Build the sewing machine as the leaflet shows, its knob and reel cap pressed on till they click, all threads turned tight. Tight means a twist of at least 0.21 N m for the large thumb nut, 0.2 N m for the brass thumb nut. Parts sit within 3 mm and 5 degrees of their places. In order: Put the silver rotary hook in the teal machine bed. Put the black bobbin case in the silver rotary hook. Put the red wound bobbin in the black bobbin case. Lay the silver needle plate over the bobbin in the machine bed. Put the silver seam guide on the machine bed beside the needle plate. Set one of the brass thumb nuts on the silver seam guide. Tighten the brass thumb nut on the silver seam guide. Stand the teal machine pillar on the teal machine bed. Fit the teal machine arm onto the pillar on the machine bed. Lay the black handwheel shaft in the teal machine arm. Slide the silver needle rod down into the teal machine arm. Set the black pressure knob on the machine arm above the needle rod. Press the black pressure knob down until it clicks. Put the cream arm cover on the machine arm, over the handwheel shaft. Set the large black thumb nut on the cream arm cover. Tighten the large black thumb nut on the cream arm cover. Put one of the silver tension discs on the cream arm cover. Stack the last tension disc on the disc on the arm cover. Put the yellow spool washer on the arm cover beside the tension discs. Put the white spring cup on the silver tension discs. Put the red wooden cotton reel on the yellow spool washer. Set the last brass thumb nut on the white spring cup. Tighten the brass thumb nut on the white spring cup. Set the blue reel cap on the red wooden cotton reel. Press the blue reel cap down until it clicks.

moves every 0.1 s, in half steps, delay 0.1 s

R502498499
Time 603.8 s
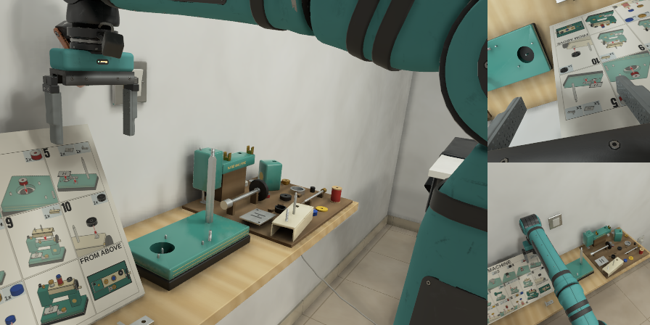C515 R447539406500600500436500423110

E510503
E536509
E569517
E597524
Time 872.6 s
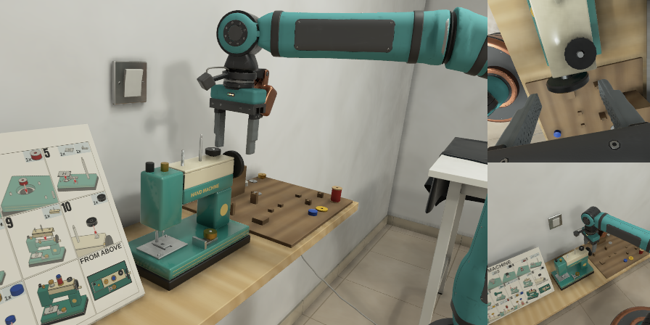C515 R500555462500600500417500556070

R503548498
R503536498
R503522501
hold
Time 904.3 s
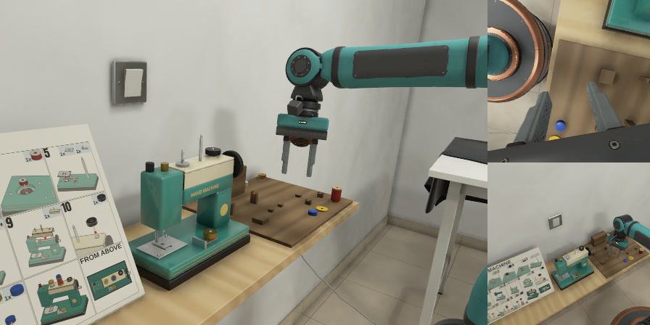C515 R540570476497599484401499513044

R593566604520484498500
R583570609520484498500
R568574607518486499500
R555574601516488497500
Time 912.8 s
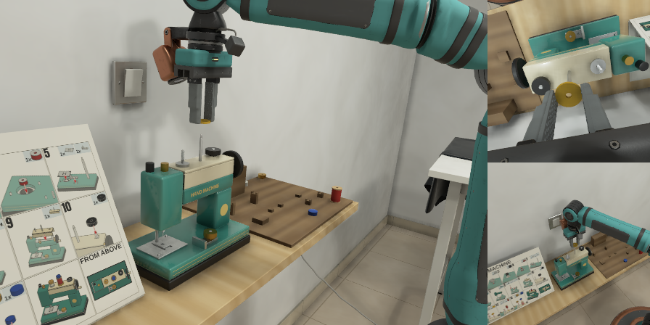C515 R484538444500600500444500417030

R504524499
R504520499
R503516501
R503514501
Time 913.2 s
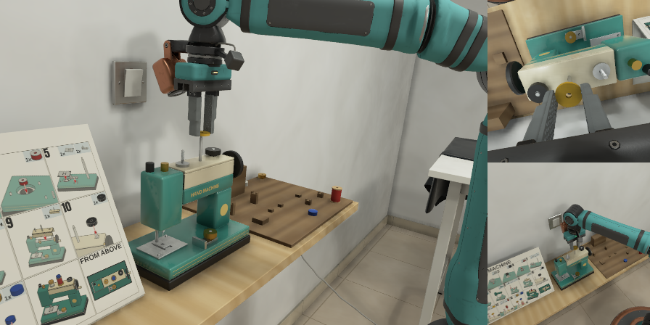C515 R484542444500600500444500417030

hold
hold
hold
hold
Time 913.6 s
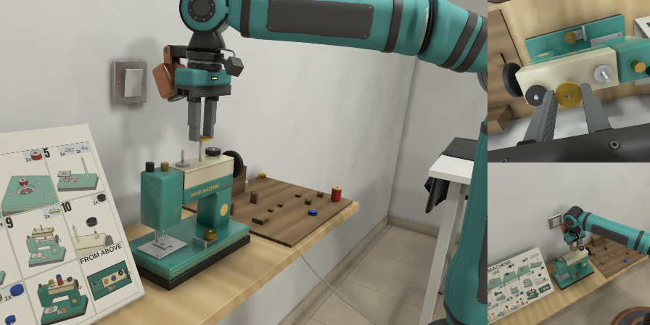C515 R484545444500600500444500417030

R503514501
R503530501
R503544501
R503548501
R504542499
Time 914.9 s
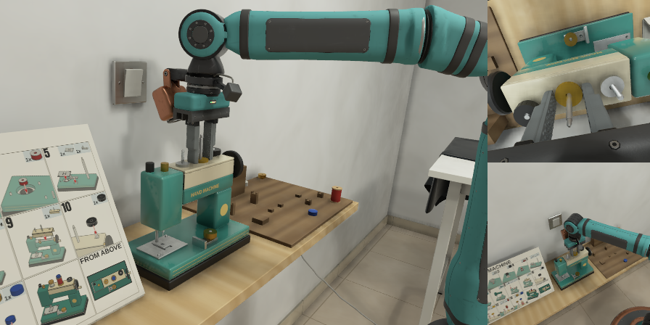C515 R484555444500600500444500417038

hold
hold
hold
R503482501
R503464501
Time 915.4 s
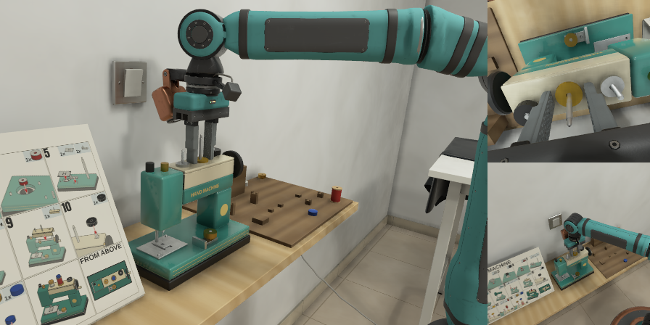C515 R484555444501600500444500417038

R503442501
R506426498501500502500
R521414488
R540414485502498503500
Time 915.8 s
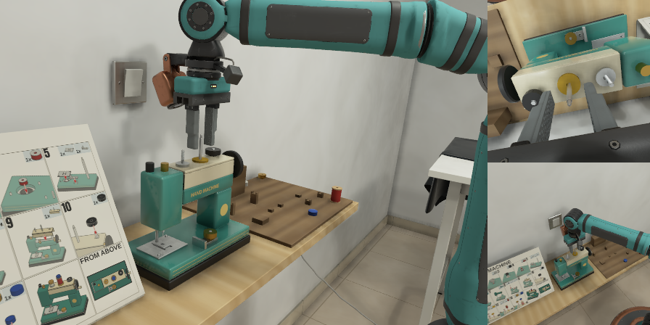C515 R484545444500600500444500417038

R559444515506496508500
R568484558509492513493
R561516599509490518500
R552530619511488521500
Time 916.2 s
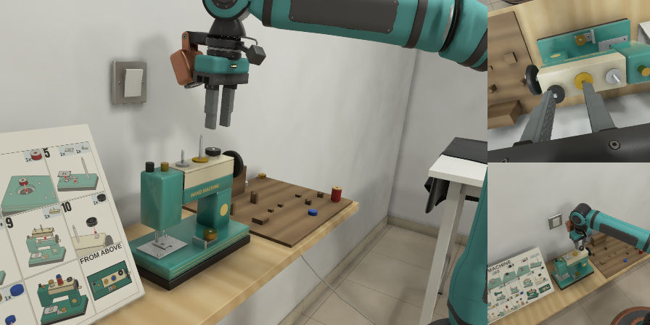C515 R493539448496600503446500416031

R542536630514488522500
R536538633514488522500
R535538635513488522500
R534536634514488524500
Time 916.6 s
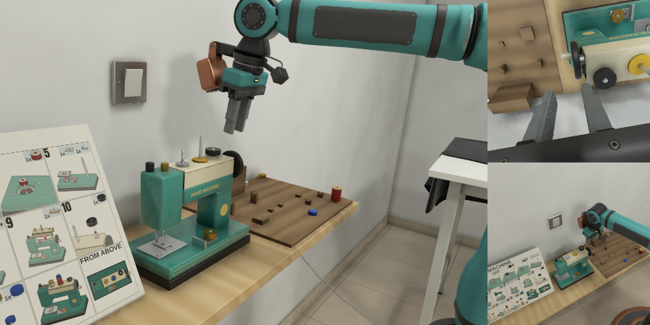C515 R499545468483598509452499412031

R534536634515488524500
R533536634515488524500
R532536633514490524500
R533536635512490525500
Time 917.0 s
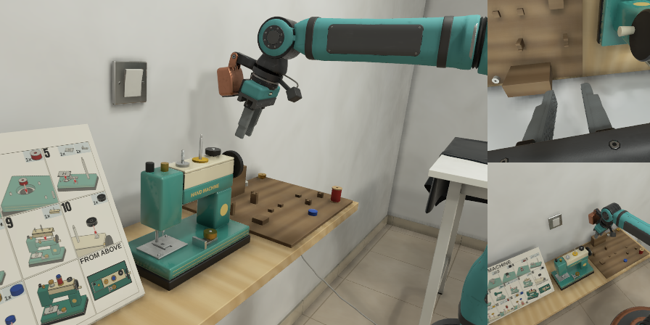C515 R504551490470594513458499409031

R532536635512488526500
R532536634510488524500
R532540634512488523500
R530544632511490523500
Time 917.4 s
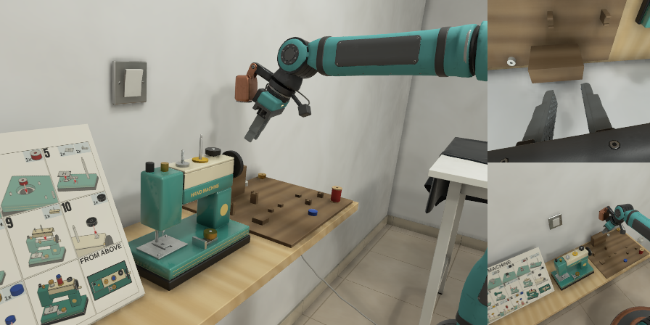C515 R509557512456588516465499407031

R524554628512490526500
R515566620511490526500
R503582609509488527500
R494594594508490525500
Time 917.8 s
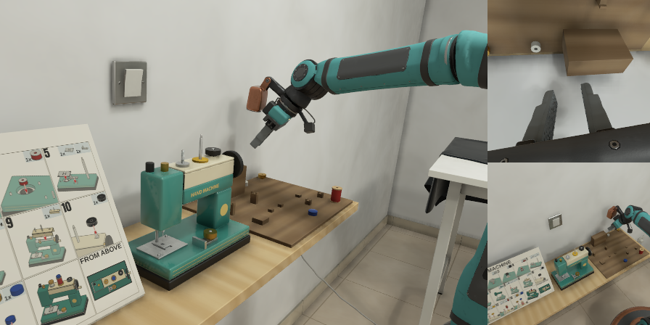C515 R512568534441579517472500404031

R485602575506492521500
R478602556506494515500
R476586535504496509500
R481566521
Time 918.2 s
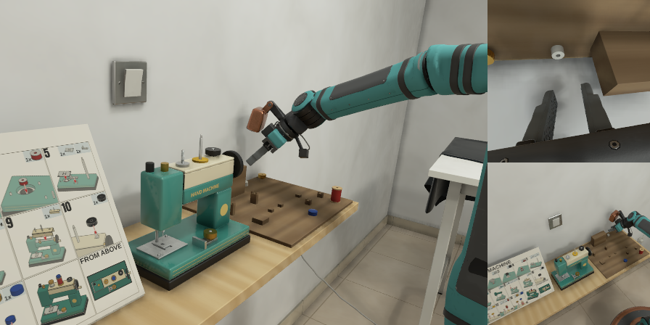C515 R510583545434573516476500403031

R488538509
hold
hold
hold
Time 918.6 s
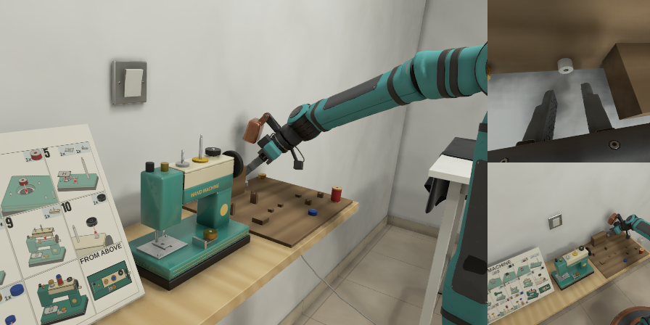C515 R507590547433572517476500403031

R502498500
hold
R502504500
R500514498
R500528498
R500538498
R500538498
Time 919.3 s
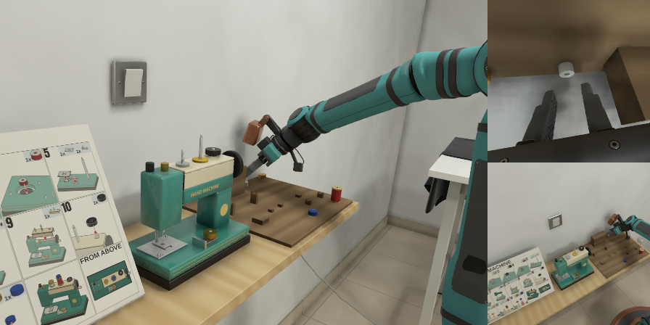C515 R507592547433572517476500403031

R501532498
R501522498
hold
hold
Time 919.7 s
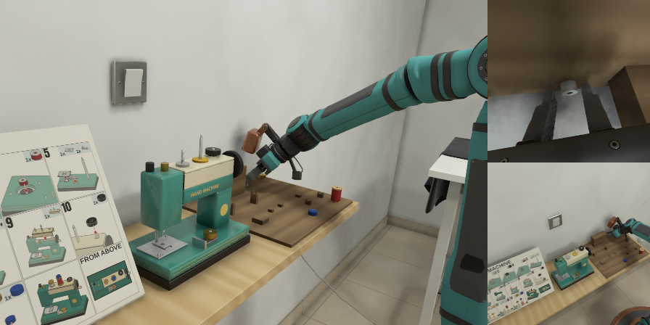C515 R507598547433572517476500403031

hold
R500498498500500500479
hold
hold
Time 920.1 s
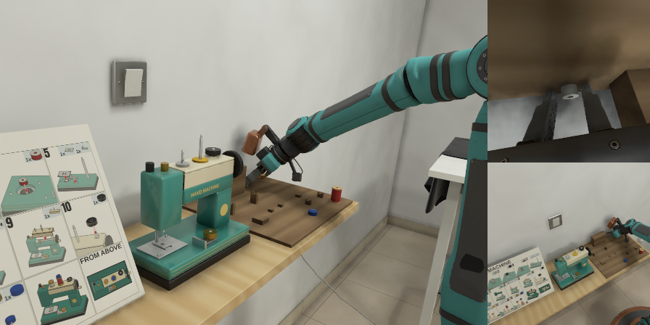C515 R507599547433572517476500403021

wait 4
R501498498
R501498496
hold
R499498496
hold
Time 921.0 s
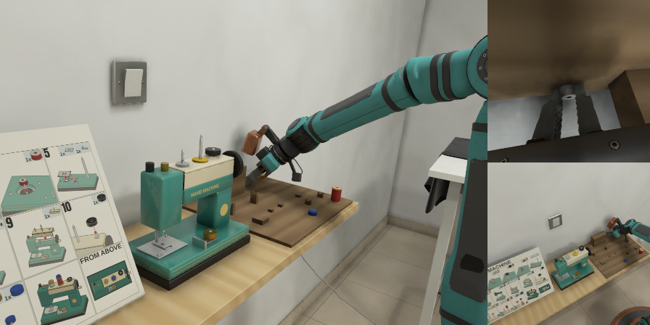C515 R507599546433572517476500403017

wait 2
R503480497
R509464494
R536450481
R563444464
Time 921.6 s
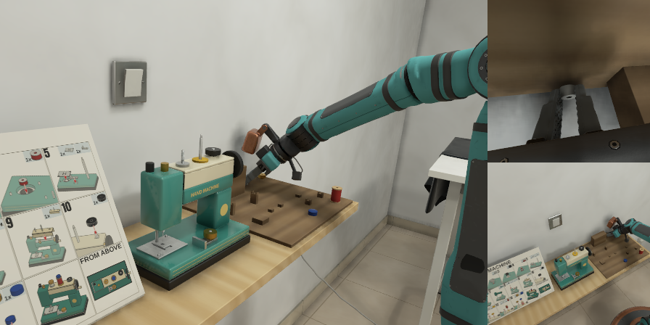C515 R508596546433572517476500403017

R572440433
R560436407
R533434385
R509434376
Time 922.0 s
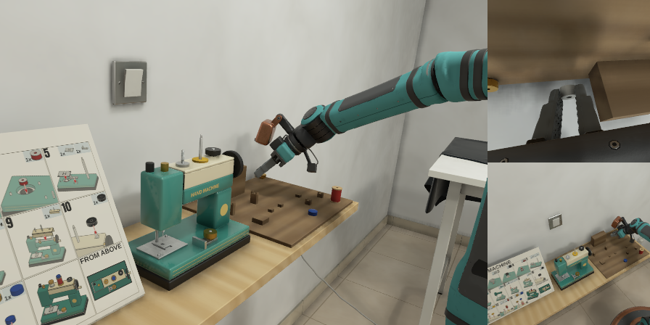C515 R518586535432572517476500403017

R487432371
R476432372
R470432371
R468432372
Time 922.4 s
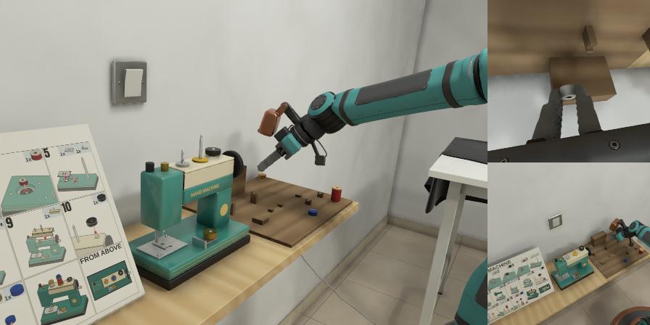C515 R516576515433572517476501403017

R466432372
R465430371
R465430371
R467430370
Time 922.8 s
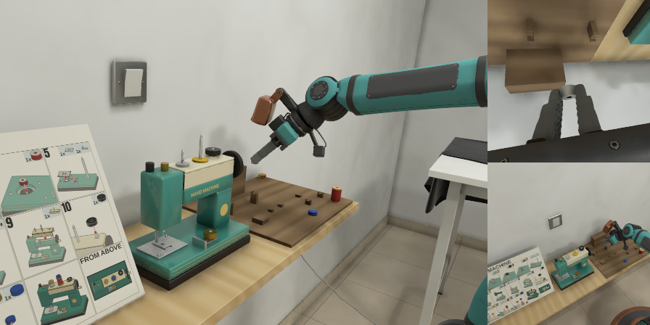C515 R511566497433572517476501403017

R468430372
R466432372
R466430372
R463432371
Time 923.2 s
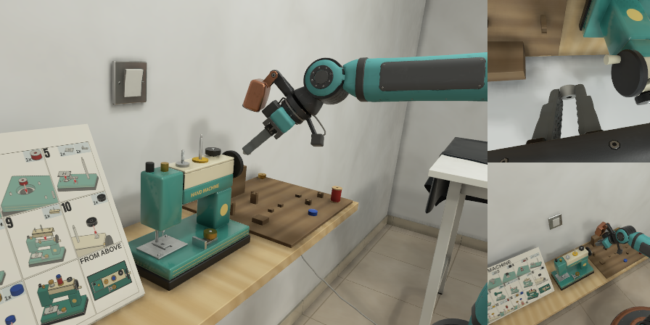C515 R505554473433572517476501403017

R459434372
R452438374
R436446378
R421456384498500500500
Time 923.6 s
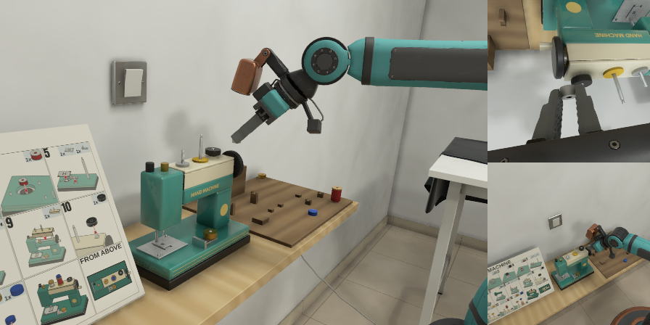C515 R499545456433572517476501403017

R407470400
R400482416
R412494440
R430500460
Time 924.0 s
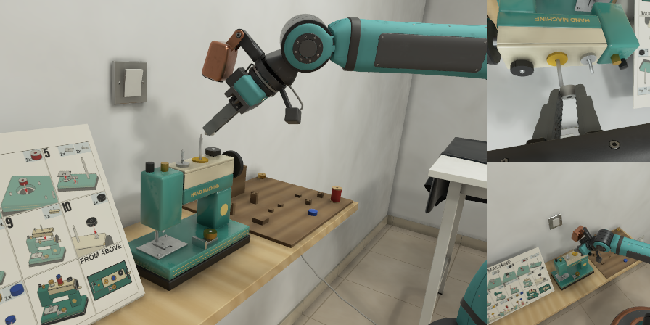C515 R485539439433572517475500403017

R460502479
R481498490
hold
hold
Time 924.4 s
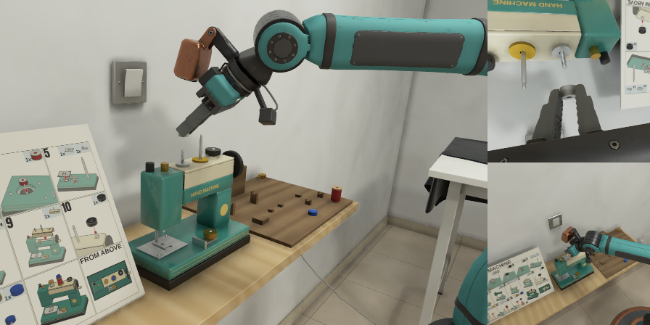C515 R476539434433572517476500403017

R502498500
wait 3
R504498501
hold
hold
R502498500
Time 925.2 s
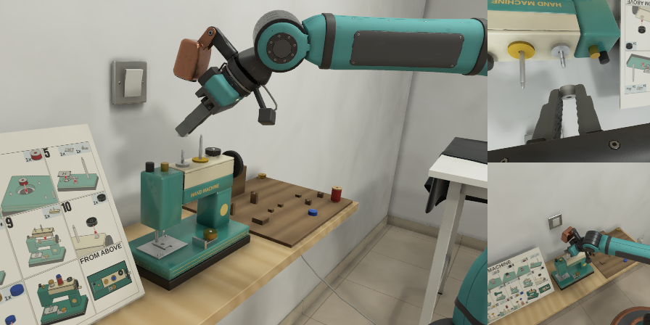C515 R476539434433572517476500403017

hold
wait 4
R504512499
R504526499
R504534499
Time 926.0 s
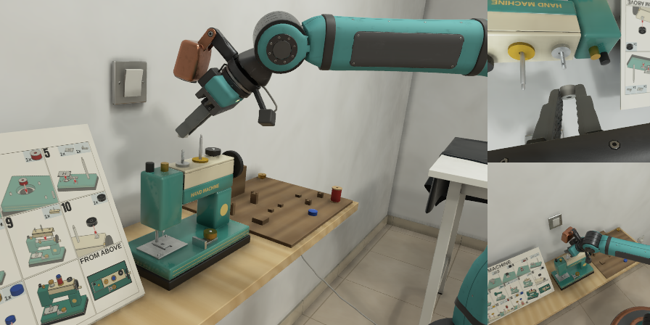C515 R476540434433572517476500403017

R504532499
R504528499
R504522499
R502526500
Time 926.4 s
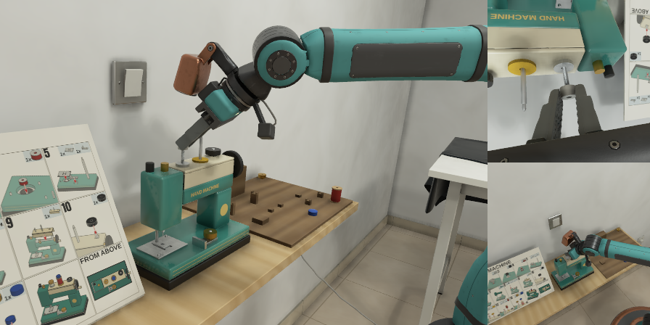C515 R476546434433572517476500403017

R502530500
R502530500
R502524500
hold
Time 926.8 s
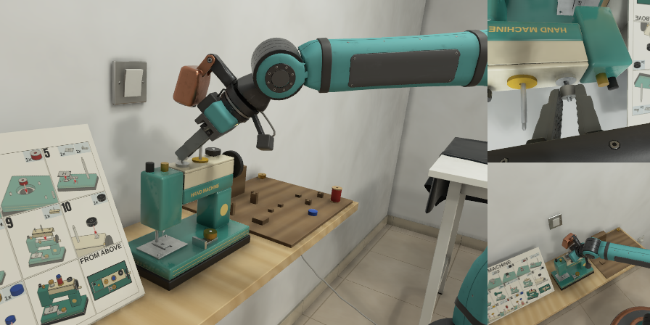C515 R476551434433572517476500403017

hold
R502502500
hold
hold
R502498500500500500510
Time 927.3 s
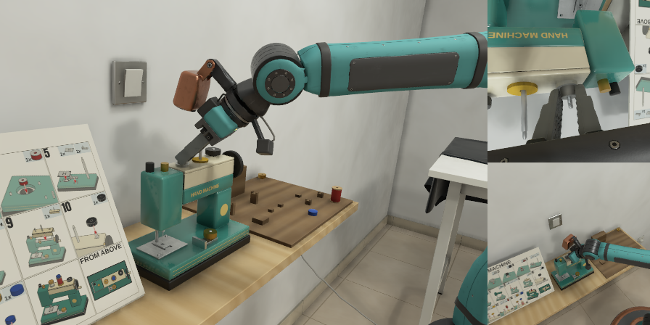C515 R476552434433572517476500403017

R502498500500500500508
hold
hold
hold
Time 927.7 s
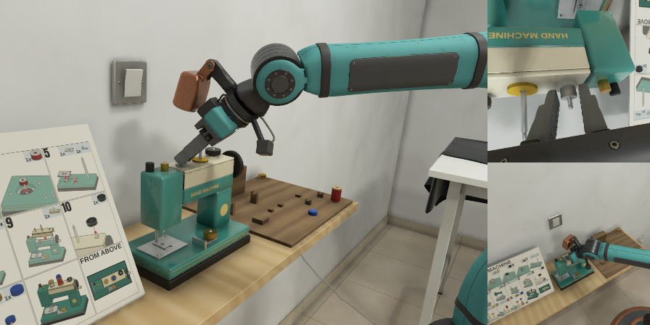C515 R476552434433572517476500403025

hold
R502482500
R504464499
R509444496
R521438493
R552450493499498496500
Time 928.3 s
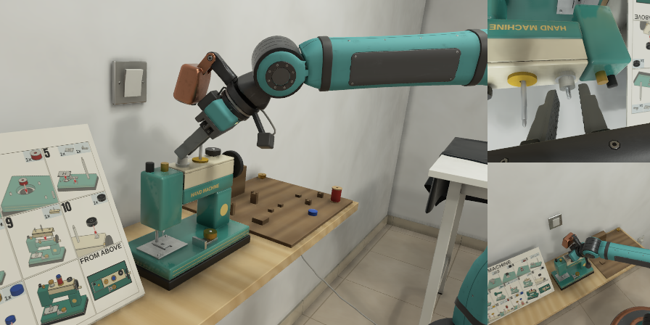C515 R477547433433572517476500403025

R585476501498496490516
R608504527496492484500
R614526553495488481500
R610540575497486478500
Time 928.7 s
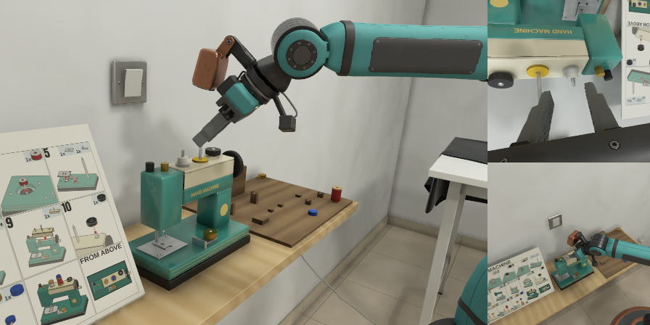C515 R487543434435575515477500403041

R604546586497486476500
R603548590497486476500
R603548590496488474500
R603548592496488474500
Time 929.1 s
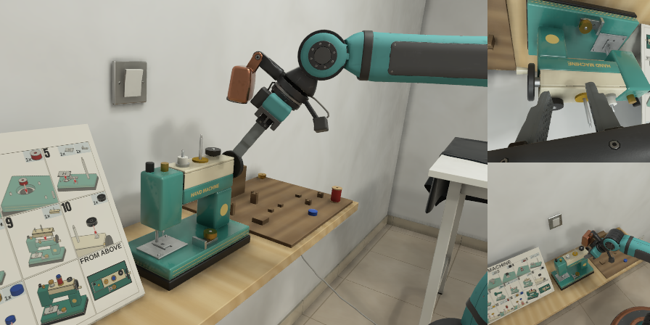C515 R505550447444583508485500401041

R603548594499488474500
R603548593499486474500
R603548595500486474500
R601550595500486474500
